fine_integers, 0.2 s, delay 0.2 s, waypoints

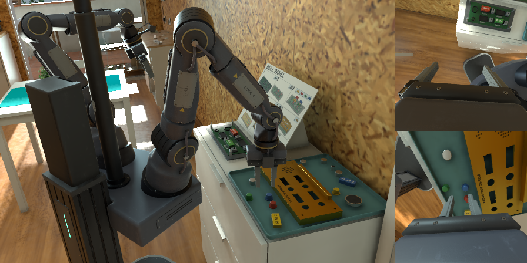R 225 -407 888, 0 0 -100, 65 -76 0, 34. L 335 212 1124, 27 -15 -95, -50 -86 0, 110. Base. Camera -556 -875 1493, 66 62 -43, 66 -75 -7
22481,-40652,88831,-29440,-10931,-85,3381,33514,21160,112352,29229,-7901,4596,11000,0,0,0

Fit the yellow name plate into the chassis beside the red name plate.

16501,-47305,88360,-29706,-10212,-29,3381,33579,21218,112328,29313,-7862,4620,11000,3,3,0
